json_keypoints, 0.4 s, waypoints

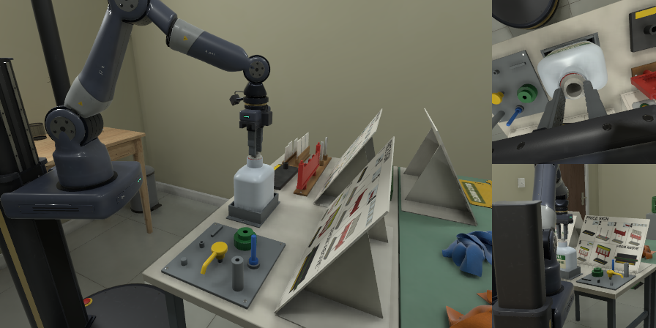R 567 19 204, 0 0 -100, 43 90 0, 29. Camera 558 -749 450, -2 93 -35, 100 2 0
{"arm": {"points": [567.4, 19.0, 324.0, 556.4, -2.9, 203.9, 577.8, 41.7, 204.0]}}

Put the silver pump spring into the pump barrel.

{"arm": {"points": [567.7, 7.5, 343.3, 557.5, -12.5, 223.2, 577.2, 28.4, 223.3]}}
